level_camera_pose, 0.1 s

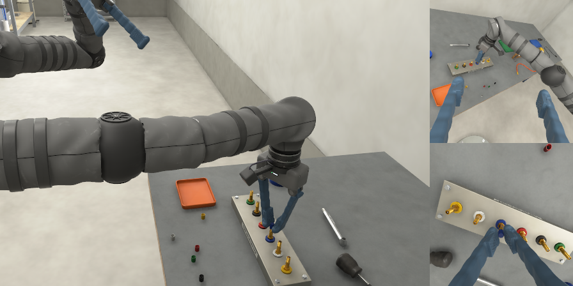R 155 548 662, 0 100 1, -72 0 69, 9. L -185 194 831, 63 53 -57, -43 -37 -82, 124. Camera 1469, 2 47 88, 100 -5 0
R539637416500600501428500569009 L454549458563553443457463418124

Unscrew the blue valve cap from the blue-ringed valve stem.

R538637416501600501400500506008
